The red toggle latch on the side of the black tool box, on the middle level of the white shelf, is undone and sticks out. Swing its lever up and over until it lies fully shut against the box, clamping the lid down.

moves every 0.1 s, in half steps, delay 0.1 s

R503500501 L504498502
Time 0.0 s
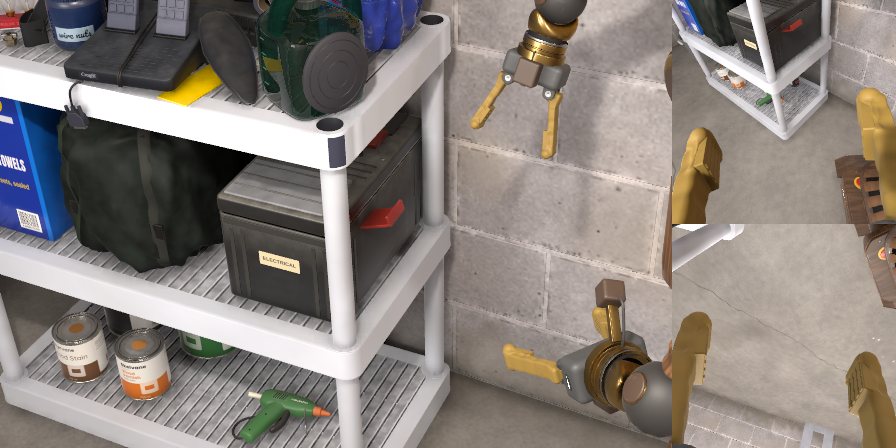C536 R554721603469593482582517446100e616619574 L551718491471538588593489536100e617636445

R496502509508496502500
R481508523520488507500
R467512535529480511500
R457516541538476513500
R455518545539474512500
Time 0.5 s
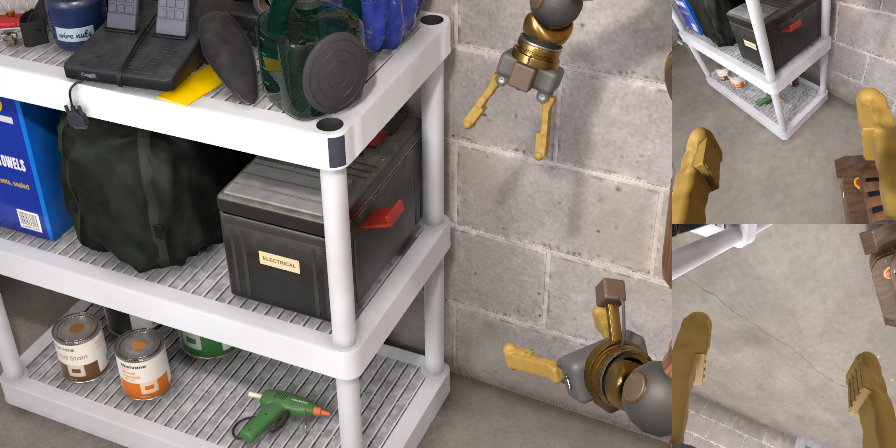C536 R551722606467594489585524453100e615619575 L551718491471538588593489536100e618636445

R454522543542474512500
R455526542543474510500
R455530542544476509500
R457534541542476505500
R460540539541478504500
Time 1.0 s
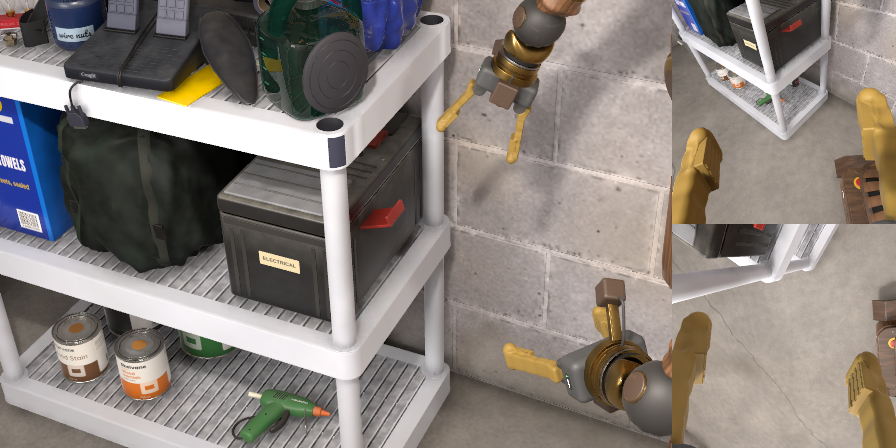C536 R542727614461592509589540478100e608619579 L551718491471538588593489536100e618636445

R464548537540478502500
R463552536542476501500
R460556535544476500500
R456564532544476500500
R453574530544474500500
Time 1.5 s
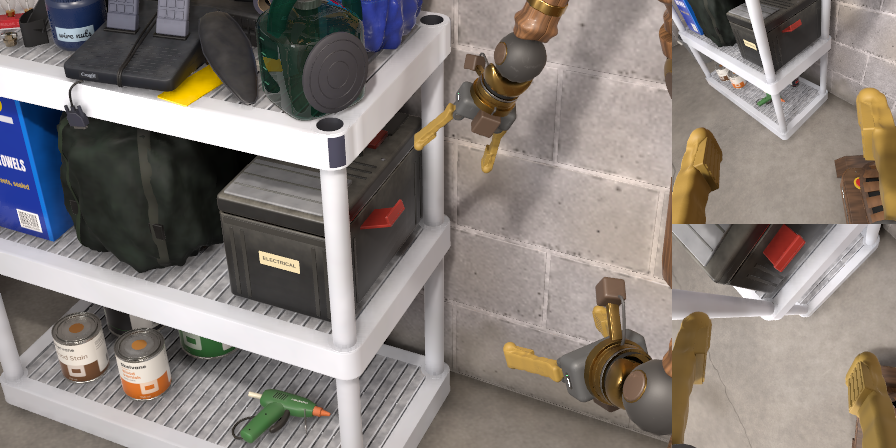C536 R534736620458587525590543502100e597620604 L551718492471538588593489536100e618636445

R451586531542472501500
R450592534539470503500
R447594536536470509500
R457576530527474510500
R474548522
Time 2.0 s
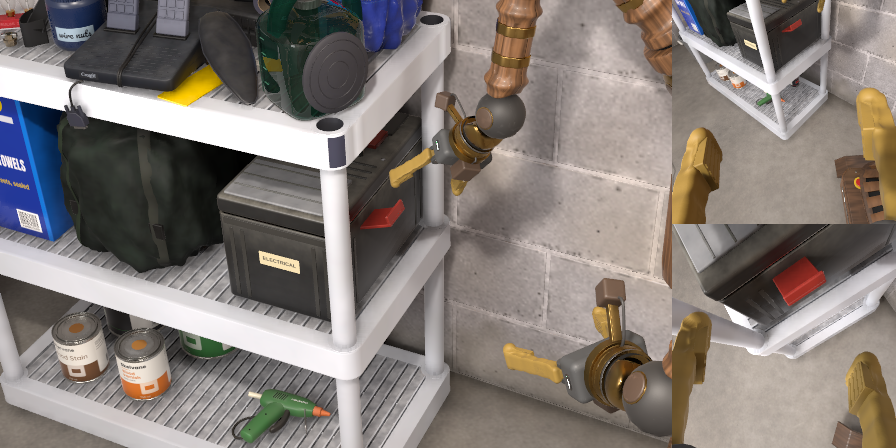C536 R524752625452578540587539530100e574635611 L551718491471538588593489536100e618636445

R490520511509492504500
hold
R502500503
hold
hold
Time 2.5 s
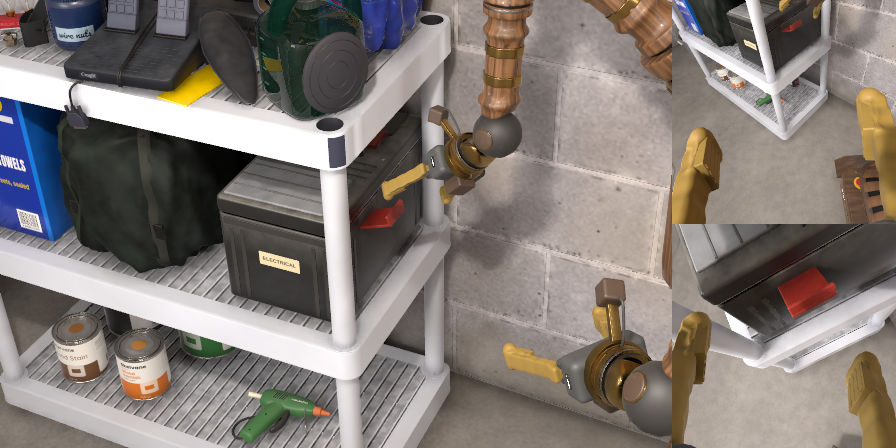C536 R520758628446573542583539539100e567643613 L551718491471538588593489536100e618636445

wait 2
R506498506
hold
R506498506
R505498504
hold
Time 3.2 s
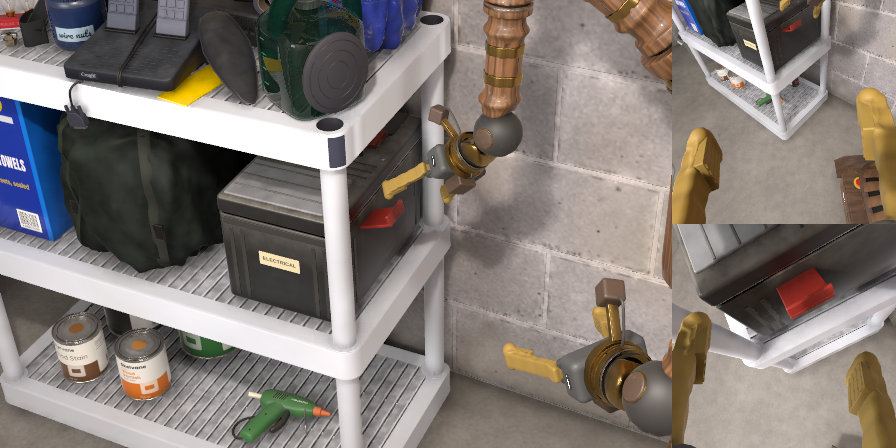C536 R520758628446573542583539539100e567643614 L551718491471538588593489536100e618636445

hold
R493528516505496504472
R482560529510492508500
R473586541513488511500
R471598545516486512500
R471598545517486513500
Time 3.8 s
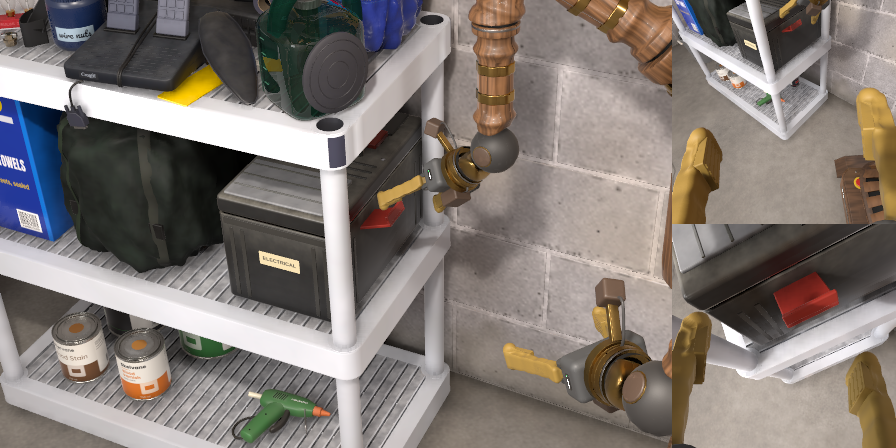C536 R517767632442569543580540544098e561651616 L551718491471538588593489536100e618636445

R468594544514486513500
R456572544512490512500
R448538542511494510500
R456486532510500513500
R473442521510504517500
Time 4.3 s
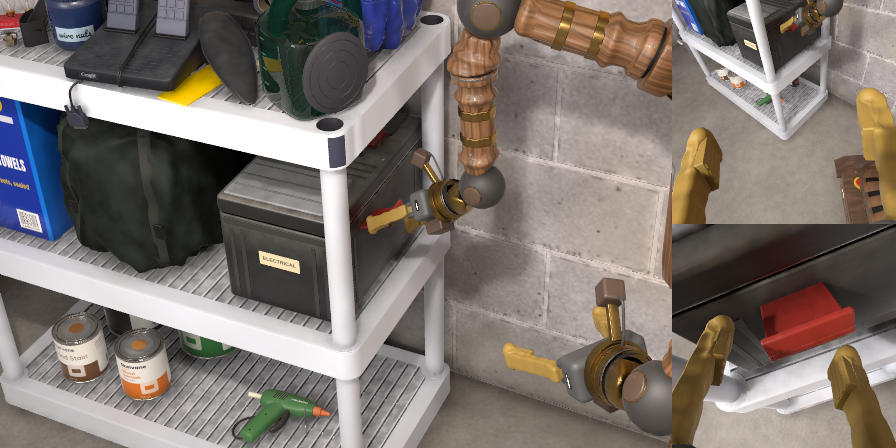C536 R509781641434561545574541553072e552671620 L551718491471538588593489536100e618636445

R482420513516510516500
R482416513524514514500
R474432515533518501500
R469448518538520489500
R472466519536522479500
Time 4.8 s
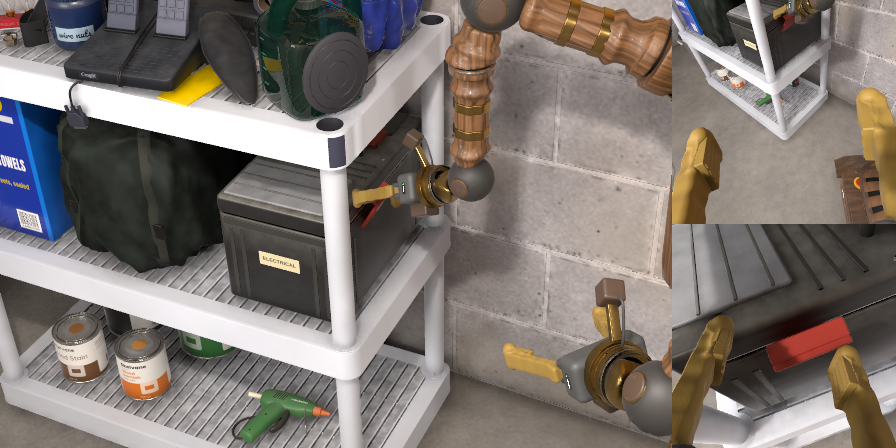C536 R503768644434549557575539554072e553666614 L551718491471538588593489536100e618636445

R479484515532522475500
R486504508523518475500
R493522504517512478500
R499526503510502485500
R502522503507492492500
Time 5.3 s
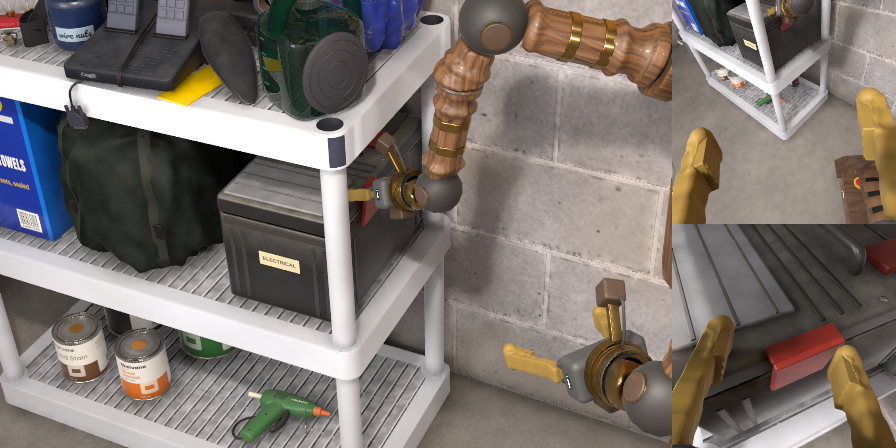C536 R499767646449545573585517549072e551668600 L551718491471538588593489536100e618636445

R501518506503478494500
R501516506503468494500
R499516505502460492500
R500516504503460489500
R503516501503468489500
